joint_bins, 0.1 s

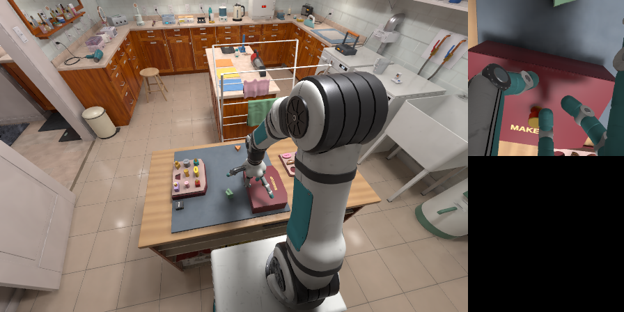R joints 0 16 129 0 35 42, 456 0 129, -1 0 -100, 74 -67 -1, 37, tips 0 -27 147, 109 -35 132, 16 21 147, -15 21 147, -113 -36 129. Torso joints 756. Base. Camera 18 172 839, 64 -12 -76, -19 -98 0

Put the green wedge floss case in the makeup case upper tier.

115 130 126 127 129 159 59 128 128 128 130 128 126 128 128 128 128 128 128 128 128 128 128 128 128 128
